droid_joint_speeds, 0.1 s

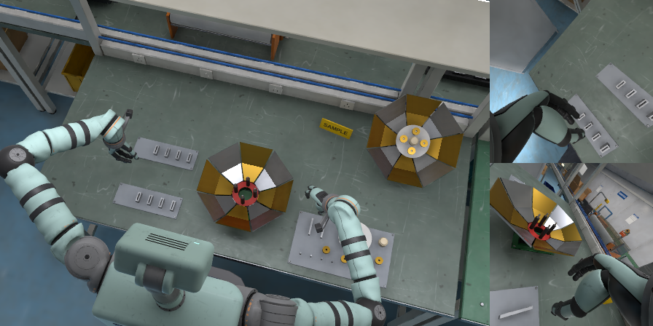R joints 19 56 -19 105 89 -71 3, 455 -278 144, 2 2 -100, 72 69 3, 51, tips 12 7 105, 18 71 105, 3 71 105. L joints 96 80 -111 104 -97 78 -70, 428 320 217, -1 -60 -80, 15 -80 59, 16, tips 13 -25 105, 20 -54 105, 6 -54 106. Torso joints 336. Base. Camera -142 -235 1718, 39 12 -91, 27 -96 -1

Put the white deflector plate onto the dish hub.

[-0.31, 0.05, 0.19, -0.44, 0.30, 0.25, -0.85, 0.36, 0.000, 0.000, 0.000, 0.000, 0.000, 0.000, 0.000, 0.000, 0.000, 0.00, 0.00, 0.00, 0.00, 0.00, 0.00, 0.00, 0.79, 0.000, 0.000, 0.000, 0.000, 0.000, 0.000, 0.000, 0.000, 0.000, 0.000, 0.000, 0.000, 0.00]
